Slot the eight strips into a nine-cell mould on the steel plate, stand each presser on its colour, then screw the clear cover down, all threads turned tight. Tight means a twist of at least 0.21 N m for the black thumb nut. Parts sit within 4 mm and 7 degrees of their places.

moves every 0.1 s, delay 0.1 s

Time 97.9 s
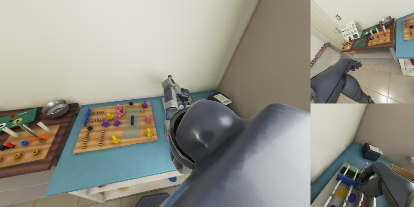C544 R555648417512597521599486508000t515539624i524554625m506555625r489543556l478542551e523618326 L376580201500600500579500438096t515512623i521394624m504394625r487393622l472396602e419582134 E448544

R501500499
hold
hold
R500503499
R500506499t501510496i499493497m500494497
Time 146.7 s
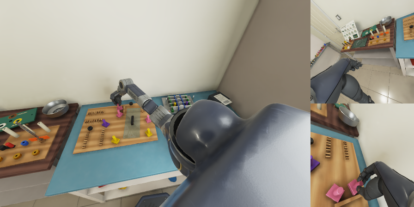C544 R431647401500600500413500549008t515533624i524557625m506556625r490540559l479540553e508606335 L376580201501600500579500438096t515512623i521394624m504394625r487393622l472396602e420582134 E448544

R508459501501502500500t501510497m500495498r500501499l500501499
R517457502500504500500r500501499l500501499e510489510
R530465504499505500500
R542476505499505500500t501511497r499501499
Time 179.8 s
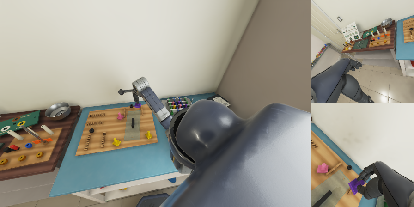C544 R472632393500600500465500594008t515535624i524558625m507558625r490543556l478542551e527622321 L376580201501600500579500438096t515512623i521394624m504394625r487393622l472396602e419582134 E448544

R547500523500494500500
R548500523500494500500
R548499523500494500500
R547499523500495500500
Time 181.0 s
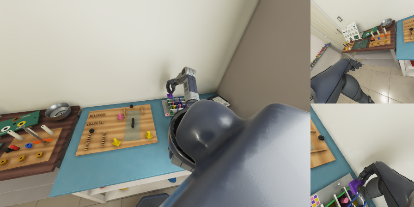C544 R533637423500600500442500582008t515535624i524558625m507558625r490543556l478542551e548609330 L376580201500600500579500438096t515512623i521394624m504394625r487393622l472396602e419582134 E448544

R510521504501498500500
R503515501
R500508499
hold
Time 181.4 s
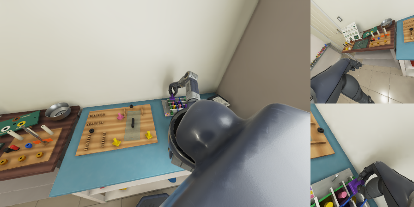C544 R536645425500600500440499580008t515535624i524558625m507558625r490543556l478542551e549607331 L376580201500600500579500438096t515512623i521394624m504394625r487393622l472396602e419582134 E448544

hold
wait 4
R500498499
hold
hold
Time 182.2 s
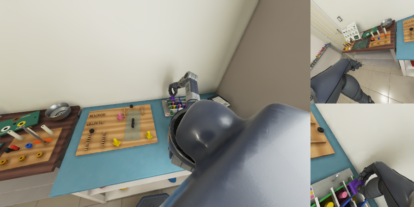C544 R536645425500600501440499580008t515535624i524558625m507558625r490543556l478542551e549608330 L376580201500600500579500438096t515512623i521394624m504394625r487393622l472396602e419582134 E448544

hold
R502501498500500501500
R503504497499500502500
R503505498t502510497
R501504499
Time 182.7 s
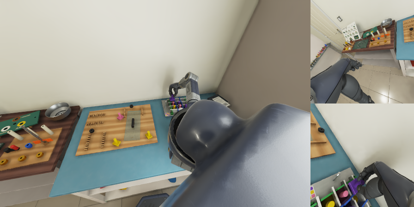C544 R537647424498600500440499580008t515535624i524558625m507558625r490543556l478542551e549608330 L376580201500600500579500438096t515512623i521394624m504394625r487393622l472396602e419582134 E448544

R500504499
R500506499
R500506499
R500505499
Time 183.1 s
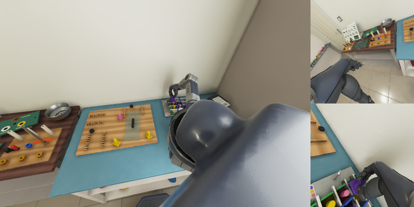C544 R537649424498600500440499580008t516535624i524559625m507558625r490543556l478542551e548608330 L376580201500600500579500438096t515512623i521394624m504394625r487393622l472396602e419582134 E448544

R501503499
hold
hold
hold
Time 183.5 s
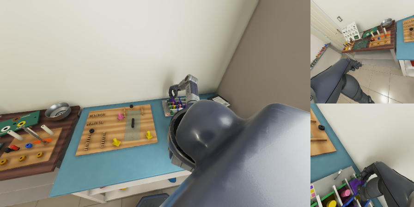C544 R537651424498600500440499580008t516535624i524559625m507558625r490543556l478542551e548609330 L376580201500600500579500438096t515512623i521394624m504394625r487393622l472396602e419582134 E448544

R500504499
R500510499
R500513499
R501513499t500508497i499495498m499496498
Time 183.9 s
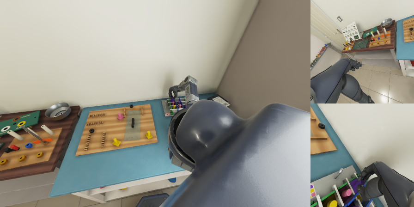C544 R537654424498600500440499580008t516535624i524559625m507558625r490543556l478542551e548609330 L376580201500600500579500438096t515512623i521394624m504394625r487393622l472396602e419582134 E448544

R501511499t500503499i500498499m500499499
R500508499t500499500i500501500m500501500
Rt500498500i500503500m501502500
Rt500497500i500504500m500503500
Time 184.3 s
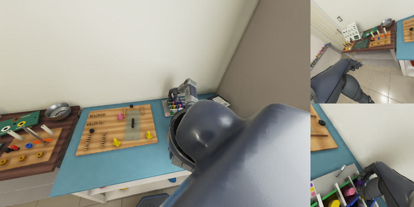C544 R537658424498600500440499580010t515534624i525559625m506559625r490543556l478542551e547610329 L376580201500600500579500438096t515512623i521394624m504394625r487393622l472396602e419582134 E448544

Rt500497500m500503500
R501499499t501497500
R501493499t501497500
R500484499t500497500m500501500
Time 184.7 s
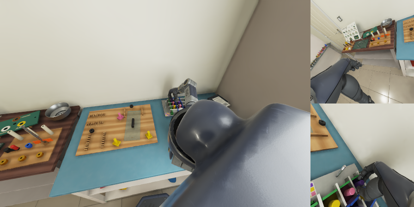C544 R537658424498600500440499580016t515532624i525563625m507562625r490543556l478542551e547610330 L376580201500600500579500438096t515512623i521394624m504394625r487393622l472396602e419582134 E448544

R494472494501502500500t500499500r500499502l500499501e506503495
R487466486500503500500t499498500i499503500m500503500r500498506l500498505
R476472476500504500500r500499504l500499504
R467482468500505500500r500497504l501499506
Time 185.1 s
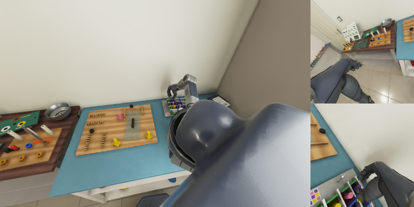C544 R534648422498600500442499582019t516529624i524564625m507564625r490542558l478540552e549611327 L376580201500600500579500438096t515512623i521394624m504394625r487393622l472396602e419582134 E448544

R462492464500505500500r500498504
R460497463499505500500l501499504
R460499462499506500500l500500502
R461499463500506500500r500500502
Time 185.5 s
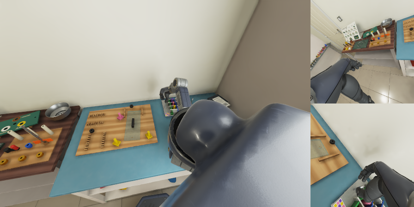C544 R516643405499600500450499587022t515528624i524566625m507566625r490539564l479539559e543622316 L376580201500600500579500438096t515512623i521394624m504394625r487393622l472396602e419582134 E448544

R461499463500505500500r500501501
R461499463499505500500r500501501e488513479
R461500463499505500500r500501501
R461500463500505500500
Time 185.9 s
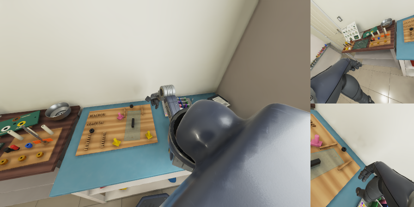C544 R498642389499600501458499591022t515528624i524566625m507566625r490540565l478539559e536630305 L376580201500600500579500438096t515512623i521394624m504394625r487393622l472396602e419582134 E448544

R461500464500505500500
R461500464499505500500
R461500463499505500500
R462500463500506500500
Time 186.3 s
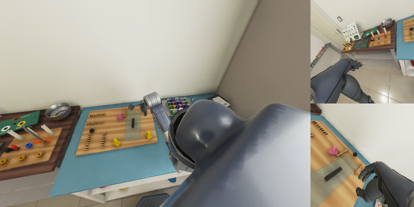C544 R480642373500600500465499594022t515528624i524566625m507566625r490540566l479539559e530633297 L376580201500600500579500438096t515512623i521394624m504394625r487393622l472396602e419582134 E448544

R462500463500506500500
R462500463500505500500e493498505
R461500464499505500500
R462500464499506500500
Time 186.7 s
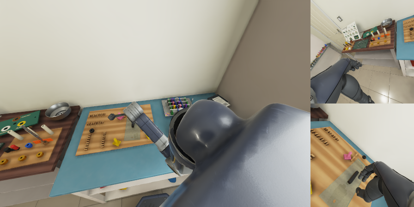C544 R463642356500600501473499596022t515528624i524566625m507566625r490540566l479539559e527634295 L376580201501600500579500438096t515512623i521394624m504394625r487393622l472396602e419582135 E448544

R461502464500506500500
R462504465500505500500
R466510468499505500500
R472515473499504500500
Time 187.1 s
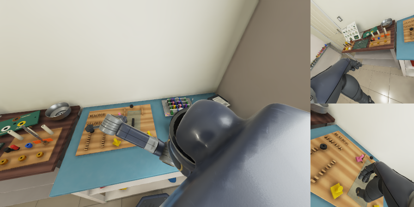C544 R446644341501600501481499598022t515528624i524566625m507566625r490540566l479539559e519632302 L376580201501600500579500438096t515512623i521394624m504394625r487393622l472396602e420582134 E448544

R483517483500503501500
R493515492
R499509497
hold
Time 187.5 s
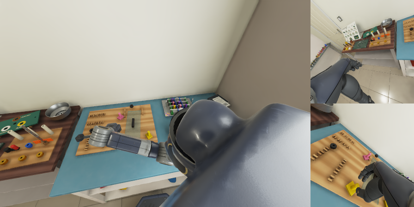C544 R439651334500600501485499599022t515528624i524566625m507566625r490540566l479539559e515632302 L376580201501600500579500438096t515512623i521394624m504394625r487393622l472396602e420582134 E448544

hold
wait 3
R502500501
hold
R502500501
